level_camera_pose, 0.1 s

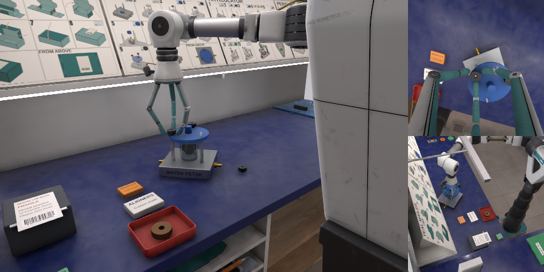R -102 269 786, 0 100 0, 89 0 46, 35, tips 0 -23 199, 21 12 199, -20 12 199. Base. Camera 408, -1 35 94, 100 2 0
R475567447500600500589500546035t500500500i500500500m500500500 B500500500

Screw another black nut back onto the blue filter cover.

R474567446500600500545500589035m501500500
